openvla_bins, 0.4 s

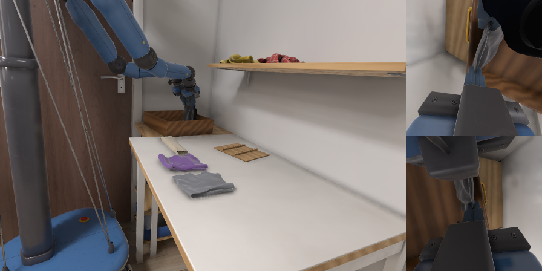R -64 -184 1423, 7 67 74, 79 -49 36, 4. L -116 -210 1510, 24 79 56, -80 49 -35, 4. Base. Camera 336, 8 -96 -25

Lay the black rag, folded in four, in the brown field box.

112 133 122 125 127 133 3 112 132 123 125 127 132 0 128 128 128
